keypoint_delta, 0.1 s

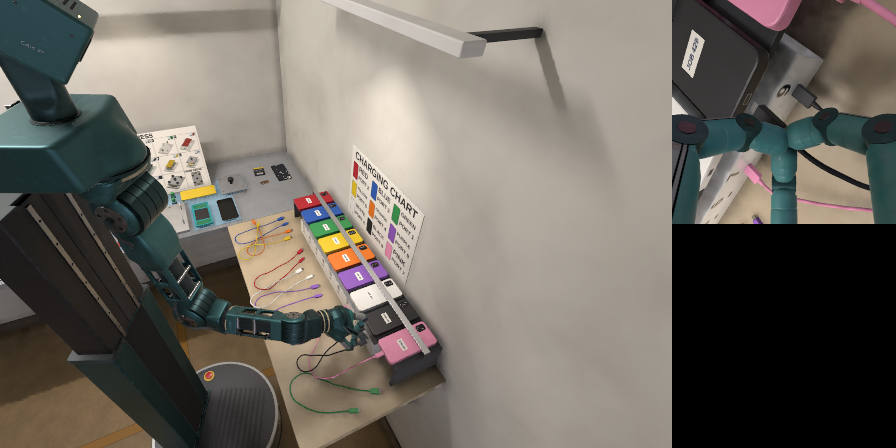R 91 905 527, 53 82 24, -75 58 -33, 0, tips 0 -5 134, 9 5 137, -9 5 137. Base. Camera 1016, 2 67 75, 100 -3 0

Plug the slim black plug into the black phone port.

R500502499511492504505498502t500510492i480489481m520489481 B500500500
